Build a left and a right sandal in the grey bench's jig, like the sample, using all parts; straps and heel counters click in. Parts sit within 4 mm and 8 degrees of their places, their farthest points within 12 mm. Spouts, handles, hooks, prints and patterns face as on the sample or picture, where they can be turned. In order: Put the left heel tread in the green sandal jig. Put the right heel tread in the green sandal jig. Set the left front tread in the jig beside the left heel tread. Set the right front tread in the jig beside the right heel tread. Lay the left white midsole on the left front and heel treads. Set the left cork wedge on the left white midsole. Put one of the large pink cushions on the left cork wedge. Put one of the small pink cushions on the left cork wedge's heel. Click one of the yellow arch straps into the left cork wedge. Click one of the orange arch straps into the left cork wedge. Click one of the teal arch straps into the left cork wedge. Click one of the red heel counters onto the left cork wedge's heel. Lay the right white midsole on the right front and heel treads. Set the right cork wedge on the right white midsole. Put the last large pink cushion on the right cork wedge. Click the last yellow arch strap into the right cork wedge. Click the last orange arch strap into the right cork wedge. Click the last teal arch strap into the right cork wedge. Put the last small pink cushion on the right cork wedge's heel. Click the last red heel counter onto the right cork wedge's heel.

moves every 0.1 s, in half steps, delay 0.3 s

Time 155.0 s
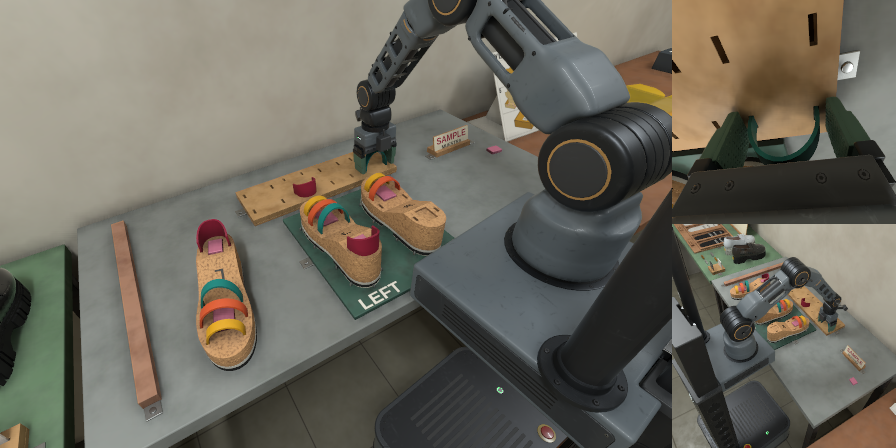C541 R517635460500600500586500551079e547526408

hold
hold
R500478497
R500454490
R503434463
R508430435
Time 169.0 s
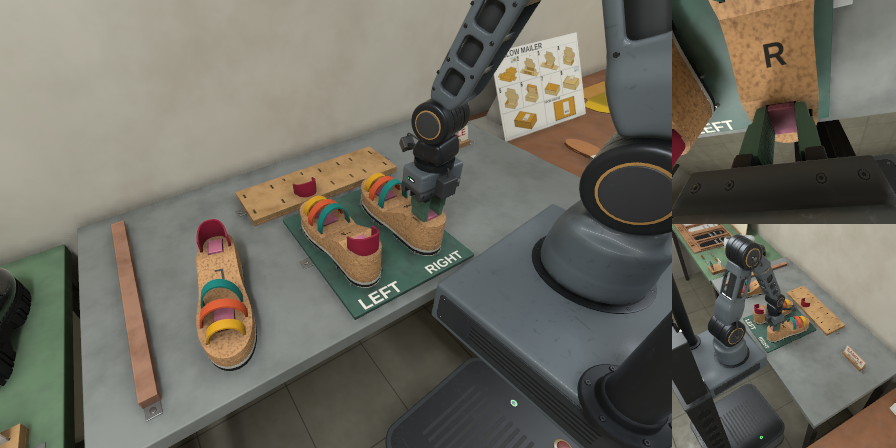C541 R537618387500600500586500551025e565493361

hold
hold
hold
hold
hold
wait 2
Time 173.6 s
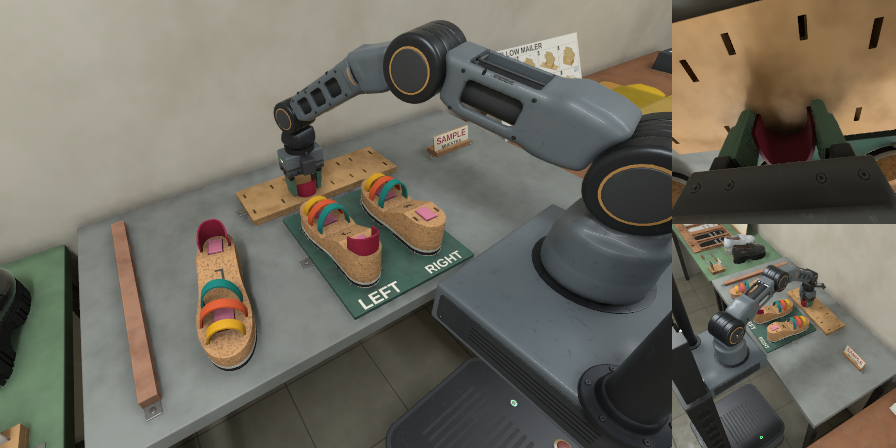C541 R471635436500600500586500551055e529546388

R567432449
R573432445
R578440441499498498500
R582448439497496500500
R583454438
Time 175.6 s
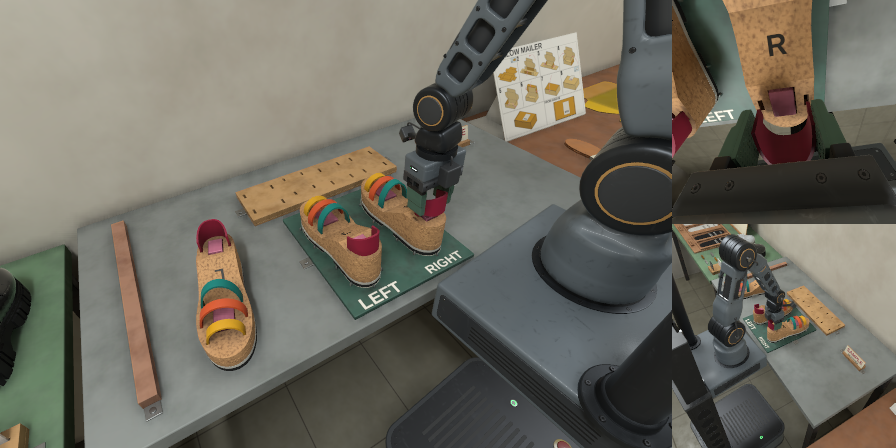C541 R537612387500600499584500554055e570491356

R500526503499508498500
R498526501
R500530500
R500534500
R500534500
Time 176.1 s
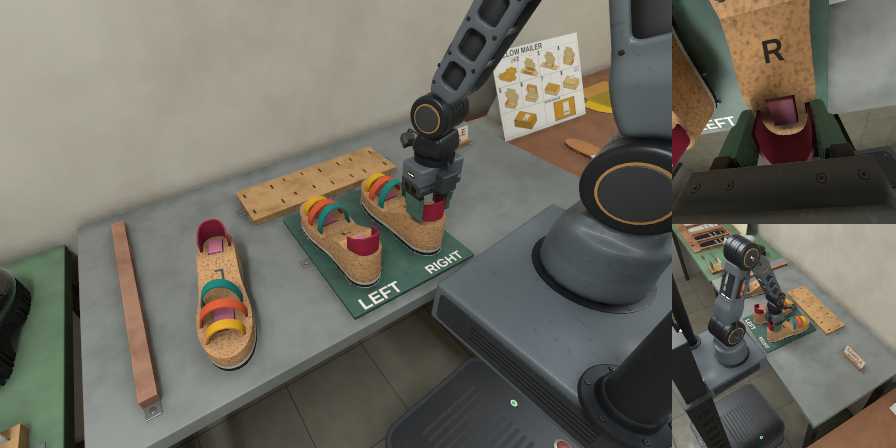C541 R537617387501600498587500549055e567492359

hold
hold
R500520500
R500506500497500500515
R500504500
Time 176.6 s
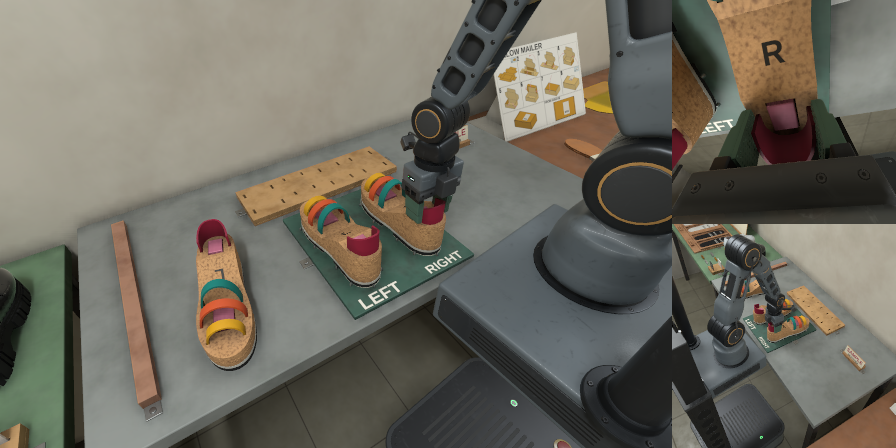C541 R537618387500600499587500549055e565493361

hold
R500502500
hold
R500498500500500500500
hold
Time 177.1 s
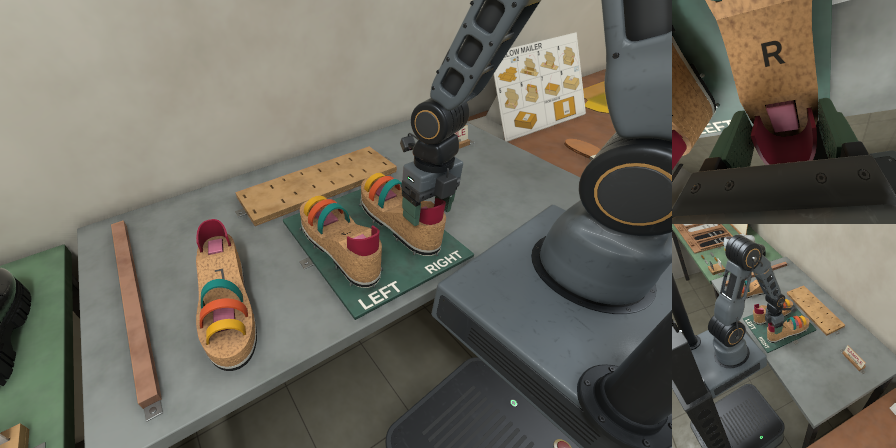C541 R537618387500600499587500549070e565493361

hold
hold
R500476500
R500450500
R498428501
R495418506500500500524
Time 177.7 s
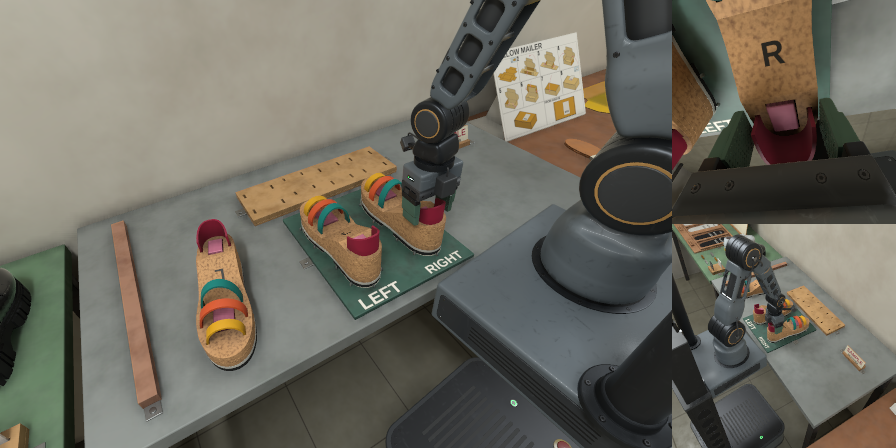C541 R537618387500600498587500549070e565493361

R487416512
R484418516
R484432516
R488450514
R493476507
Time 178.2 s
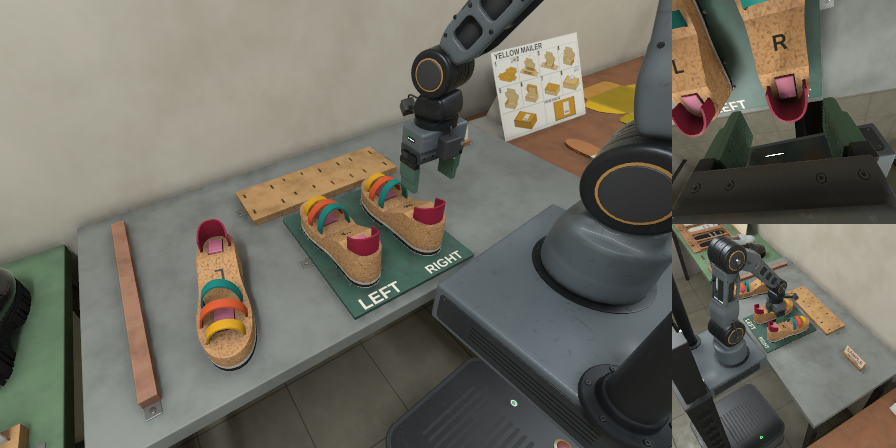C541 R535595389500600499587501549085e579487347

R497492502
hold
hold
hold
hold
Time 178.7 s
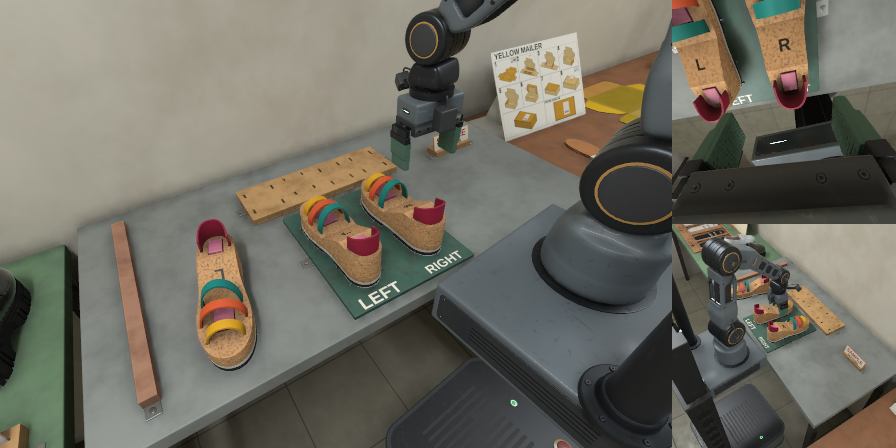C541 R533588391500600499587500549094e581487345

hold
hold
hold
hold
hold
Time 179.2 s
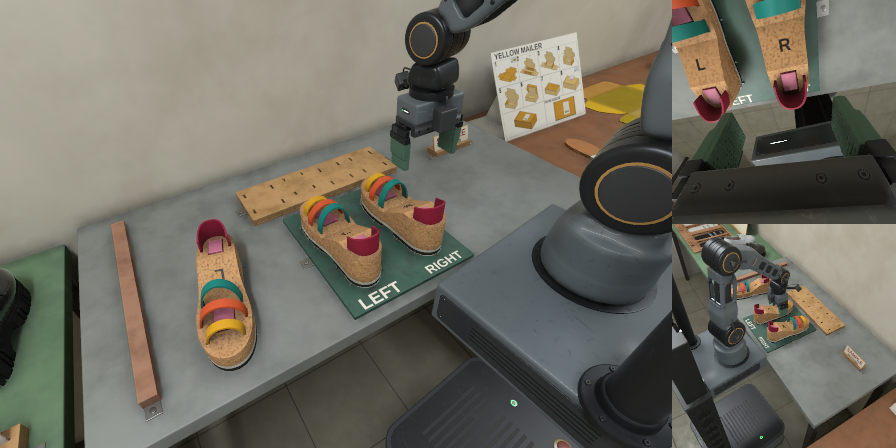C541 R533588391500600499587500549094e581487345

hold
hold
hold
hold
hold
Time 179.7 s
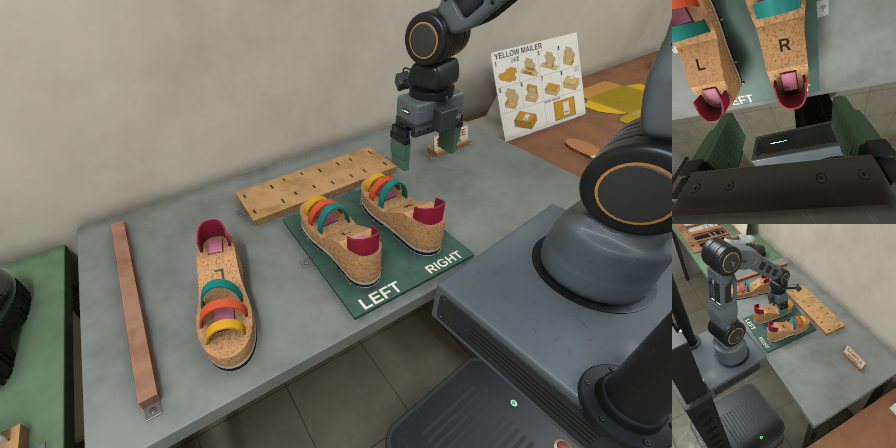C541 R533589391500600499587500549094e581487345

done
